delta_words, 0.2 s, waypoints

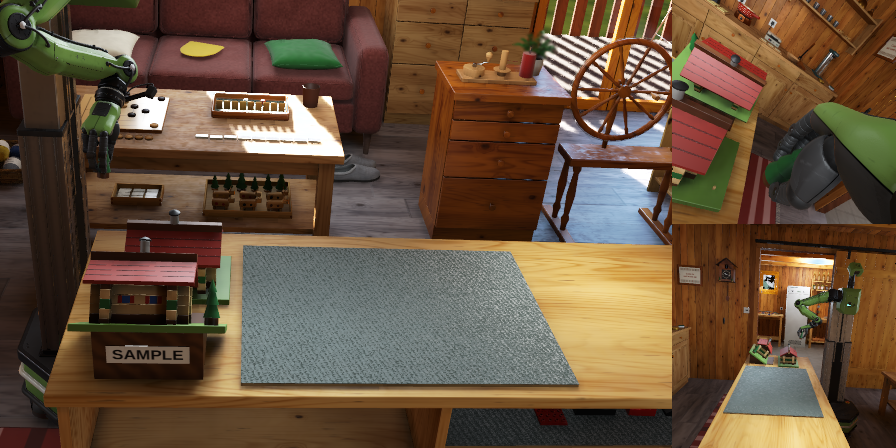R -448 818 1657, -4 97 -22, -14 -22 -96, 23, tips 14 26 124, 24 64 125, 6 64 125, -10 43 55. Base. Camera 1036, 4 49 87, 100 -8 0

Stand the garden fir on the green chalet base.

R right 8 down 17 near 9 tipaway 1 ccw 1 close 15t502512497i498491497m500497499r500500500 B500500500
